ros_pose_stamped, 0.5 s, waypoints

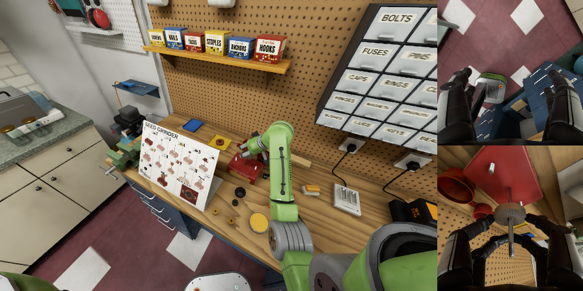R 597 -194 159, 53 19 -83, -34 94 0, 49, tips 18 -33 147, 18 33 146, -18 7 140, -18 -7 140. L 180 668 137, 0 0 -100, 99 15 0, 126, tips 18 74 147, 18 -74 147, -18 -74 147, -18 74 147. Base. Head -6 44. Camera 114 -6 682, 71 -7 -70, -10 -99 0
right_pose: {position: {x: 0.5972, y: -0.1943, z: 0.1589}, orientation: {x: -0.164, y: 0.942, z: 0.052, w: 0.289}}
right_gripper: {position: 0.0495}
right_thumb: {thumb_x: 0.0184, thumb_y: -0.0326, thumb_z: 0.1470}
right_index: {index_x: 0.0184, index_y: 0.0329, index_z: 0.1465}
right_middle: {middle_x: -0.0184, middle_y: 0.0073, middle_z: 0.1402}
right_ring: {ring_x: -0.0184, ring_y: -0.0072, ring_z: 0.1404}
left_pose: {position: {x: 0.1799, y: 0.6679, z: 0.1371}, orientation: {x: 0.650, y: 0.760, z: 0.000, w: 0.000}}
left_gripper: {position: 0.1261}
left_thumb: {thumb_x: 0.0184, thumb_y: 0.0740, thumb_z: 0.1466}
left_index: {index_x: 0.0184, index_y: -0.0741, index_z: 0.1465}
left_middle: {middle_x: -0.0184, middle_y: -0.0741, middle_z: 0.1465}
left_ring: {ring_x: -0.0184, ring_y: 0.0741, ring_z: 0.1465}
base: {forward: 0.0000, left: 0.0000, turn_left: 0.000}
head: {pan: -0.100, tilt: 0.776}

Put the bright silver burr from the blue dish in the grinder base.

right_pose: {position: {x: 0.5963, y: -0.1937, z: 0.0965}, orientation: {x: -0.163, y: 0.942, z: 0.052, w: 0.290}}
right_gripper: {position: 0.0345}
right_thumb: {thumb_x: 0.0183, thumb_y: -0.0132, thumb_z: 0.1424}
right_index: {index_x: 0.0154, index_y: 0.0039, index_z: 0.1374}
right_middle: {middle_x: -0.0184, middle_y: 0.0058, middle_z: 0.1394}
right_ring: {ring_x: -0.0184, ring_y: -0.0068, ring_z: 0.1399}
left_pose: {position: {x: 0.1795, y: 0.6680, z: 0.1371}, orientation: {x: 0.650, y: 0.760, z: 0.000, w: 0.000}}
base: {forward: 0.0000, left: 0.0001, turn_left: 0.000}
